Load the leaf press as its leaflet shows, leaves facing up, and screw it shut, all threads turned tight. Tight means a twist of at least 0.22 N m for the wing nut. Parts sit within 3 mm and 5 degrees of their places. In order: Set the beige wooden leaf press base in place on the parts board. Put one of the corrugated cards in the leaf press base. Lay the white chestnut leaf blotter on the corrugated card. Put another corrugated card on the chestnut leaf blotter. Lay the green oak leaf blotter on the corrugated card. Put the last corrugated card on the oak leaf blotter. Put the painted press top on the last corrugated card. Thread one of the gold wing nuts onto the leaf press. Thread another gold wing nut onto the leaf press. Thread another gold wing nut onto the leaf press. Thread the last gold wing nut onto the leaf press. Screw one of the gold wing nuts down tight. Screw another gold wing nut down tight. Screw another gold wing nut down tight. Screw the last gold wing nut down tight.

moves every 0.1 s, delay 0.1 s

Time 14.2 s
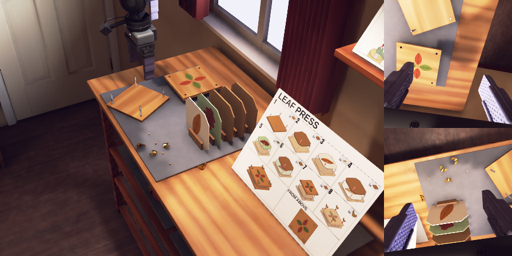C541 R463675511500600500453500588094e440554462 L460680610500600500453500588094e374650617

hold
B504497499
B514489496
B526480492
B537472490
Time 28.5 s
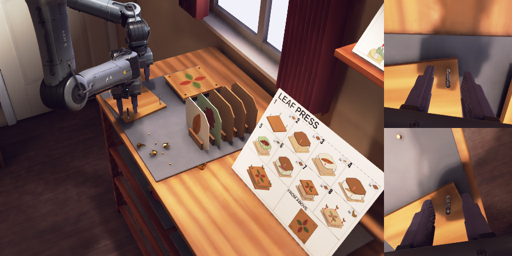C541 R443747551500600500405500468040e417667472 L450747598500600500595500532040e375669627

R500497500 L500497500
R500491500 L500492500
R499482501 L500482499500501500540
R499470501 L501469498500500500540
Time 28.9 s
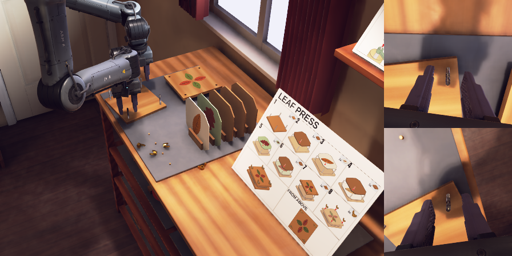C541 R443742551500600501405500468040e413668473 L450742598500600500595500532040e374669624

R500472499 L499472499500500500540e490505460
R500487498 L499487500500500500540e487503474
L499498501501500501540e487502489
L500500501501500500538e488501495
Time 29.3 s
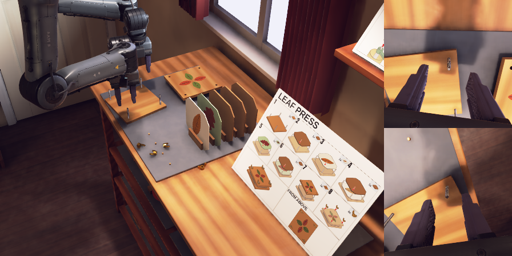C541 R442735550500600501405500468040e403668478 L450735598500600499595500532063e371671613

Le488501497
Le489500499
Le490500499
Le491500499
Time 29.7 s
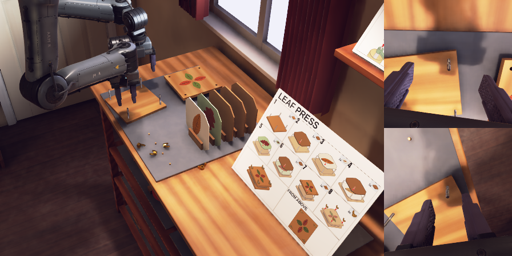C541 R442735551500600500405500468040e403668478 L450735598500600500595500532094e366671611

L500500500e491500499
Le492499500
hold
hold
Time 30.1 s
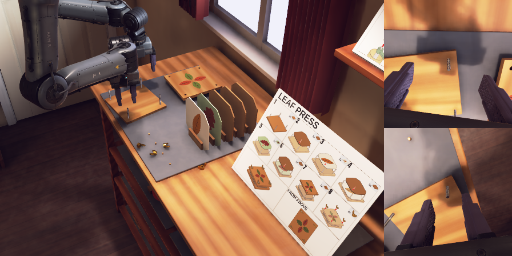C541 R442735551500600500405500468040e403668478 L450735598500600500595500532094e362671611

Re494498495
Re491497492
hold
Re496497493
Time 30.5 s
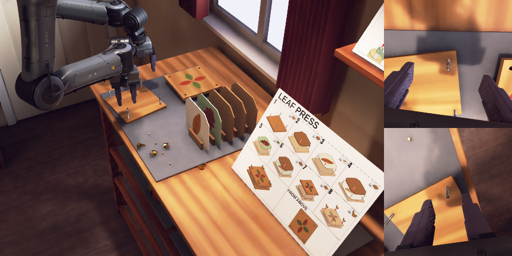C541 R442735550500600500405500468040e401667476 L450735598500600500595500532094e362671611

hold
Re496497493
hold
Re498498494
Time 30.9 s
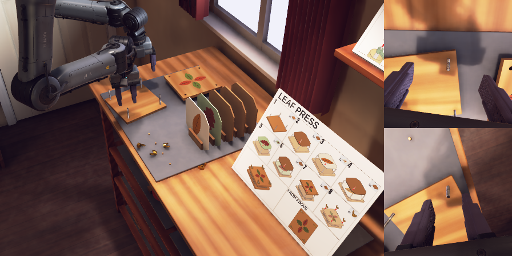C541 R443735551500600500405500468040e399666474 L450735598500600500595500532094e362671611

hold
R499496499500500500540 L500496500
R501477499500500500540e498499496 L498477499500499500500
R502458497500500500540e495498495 L496458498500498500500e490500486
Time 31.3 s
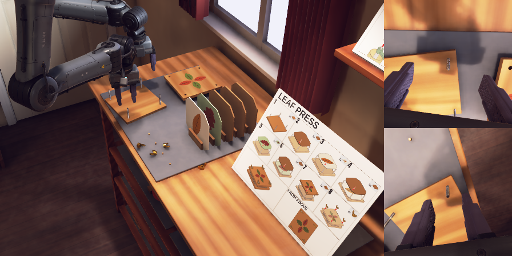C541 R443733550500600500405500468040e398666473 L450733598500600500595500532094e362671611

R505452490500499500540e489497498 L493453496500497500500e490499486
R514456482500499499540e484497502 L490457495500497501500e492499488
R521466472499498500540 L490468496500496501500
R526477463499498500500 L489478495500496500500
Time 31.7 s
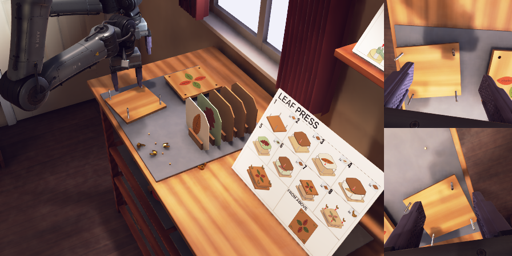C541 R447714545500600501406500467076e393665472 L446714596500600500593500536094e358671605

R530488459500498500500 L489489495500496500500
R530496457500497500500 L489497495500496501500
R531499456499497500500 L489499495500496501500
R531500456499497499500 L490500495500496500500
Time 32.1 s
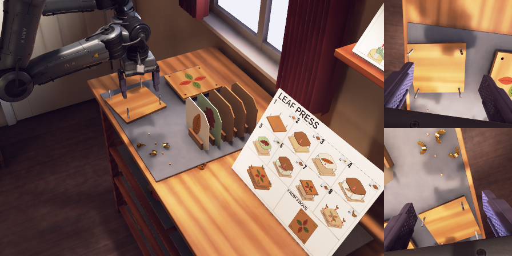C541 R460709527499600501407500463094e382663481 L442710594500600500591500542094e354671604

R531501457499497499500 L490501495500496500500
R531501457 L491500496500497500500
R531500456499498500500 L495499497500498500500
R531500456499497500500e525508512 L497500499
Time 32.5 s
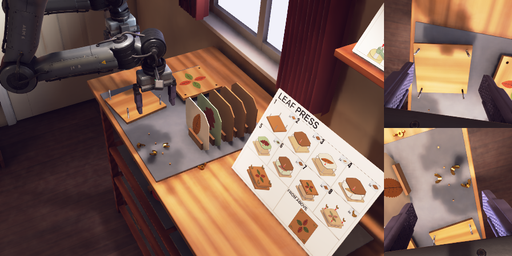C541 R475709506499600501409500459094e386667496 L437710592500600500588500547094e350670605

R531500456499497499500e530508506
R531500457499497499500e532508505
R528500461e532507503
R524500467499498500500e528505499
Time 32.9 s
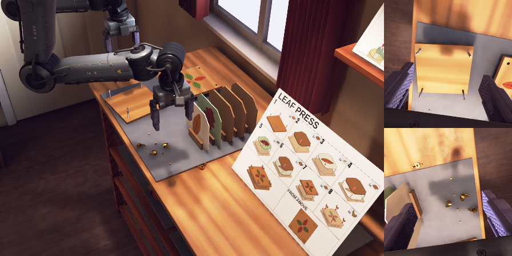C541 R486709490500600501411500455094e396669499 L437710592500600500588500547094e349670605

R516500476e520503498
R510500485500499500500e512501498
hold
R501500498
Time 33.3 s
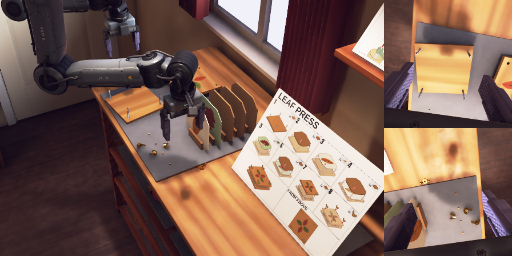C541 R493709481500600501411500453094e405671499 L437710592500600500588500547094e349670605

R500500500
hold
R501500501500500500460
R503501505500500500460
R506501511500500500460
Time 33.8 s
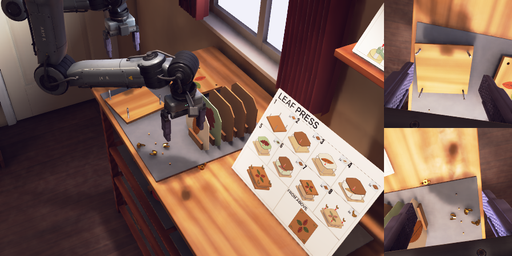C541 R493709481500600501411500453094e406671499 L437710592500600500588500547094e349670605

R512501521
R518501531
R522501537500500500460 L500500500
R523500539500500499464
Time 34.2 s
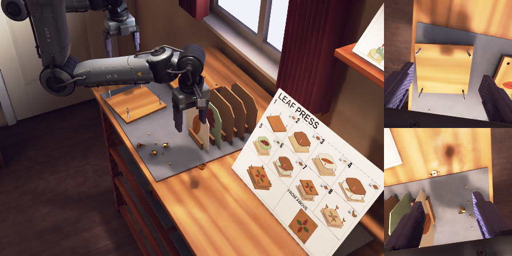C541 R500710494500600500411500453055e411671497 L437710592500600500588500547094e349670605

R522501539500499499500
R522501539500499500500
R523501540
R523501540
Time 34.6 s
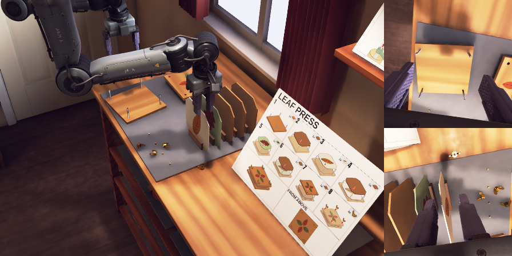C541 R509710509500600500412500453033e419671497 L437710592500600500588500547094e349670605

R523501539
R522501538
R519500534
R516500528
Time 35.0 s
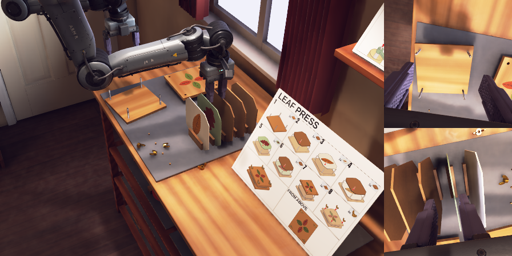C541 R519711526500600500412500453033e431669502 L437710592500600500588500547094e349670605

R511501519
R507501512
hold
R501499502
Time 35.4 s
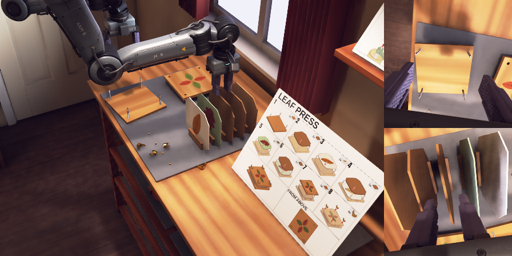C541 R523711534500600500412500453033e437667505 L437710592500600500588500547094e349670605

hold
hold
R500504499
R500509499
R500516499
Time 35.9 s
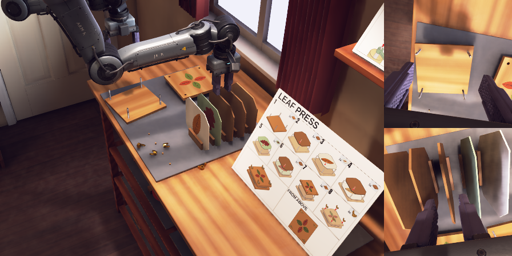C541 R523712534500600500412500453033e438667506 L437710592500600500588500547094e349670605

R501520500
R501517500500499500500
R501511499
hold
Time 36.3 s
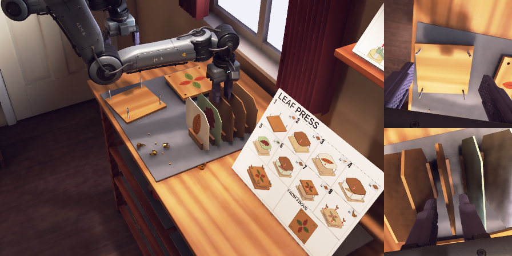C541 R523719534500600500412500452033e437667506 L437710592500600500588500547094e349670605

hold
R500500500500500500468
hold
hold
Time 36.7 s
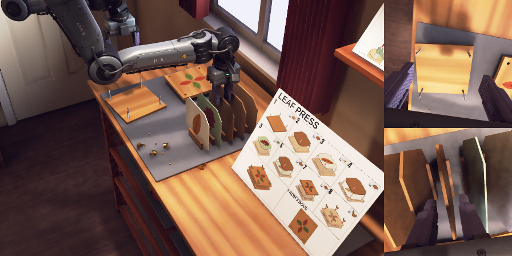C541 R523720533500600500412500452033e437667506 L437710592500600500588500547094e349670605

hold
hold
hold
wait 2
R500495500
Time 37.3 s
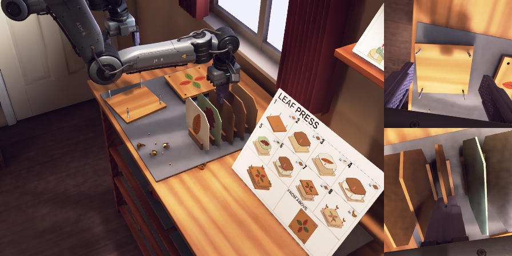C541 R524720533500600500412500452003e437667506 L437710592500600500588500547094e349670605

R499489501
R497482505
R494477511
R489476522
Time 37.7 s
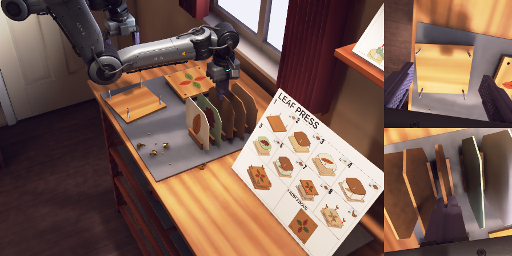C541 R523716534500600500412500452004e437667506 L437710592500600500588500547094e349670605

R484479531
R480487537
R478495540
R477499541
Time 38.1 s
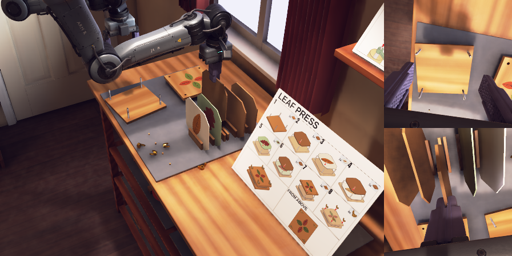C541 R516707547500600500412500452003e436668508 L437710592500600500588500547094e349670605

R478499541500501500500
R479499538501503499500e499500505
R480499533502506497500
R483499522504512495500
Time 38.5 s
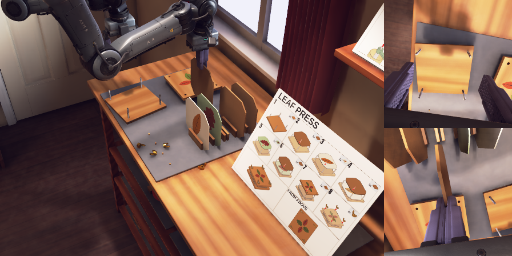C541 R506707564501600500411501454003e435667511 L437710592500600500588500547094e349670605

R485499512506518493500
R487501502509526491500
R488502495512532489500
R486502491516537488500
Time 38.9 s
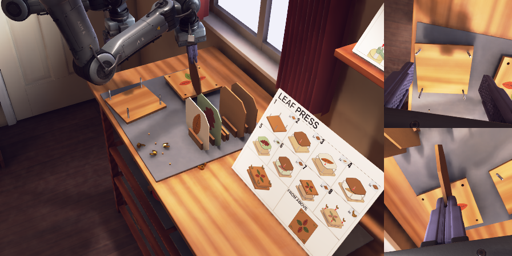C541 R500706571513599507403514481003e430669505 L437710592500600500588500547094e349670605

R484503489520540487500
R481504488524540487500e462500463
R479505488526539488500e444498477
R475506488529538489500e424492488
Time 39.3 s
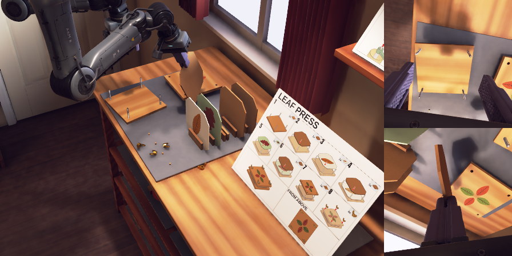C541 R493708566539590521414527543003e416671488 L437710592500600500588500547094e349670605

R473506488531536490500e419484489
R470505489534532491500e427477484
R467504492536528491500e440473481
R461506495539524493500
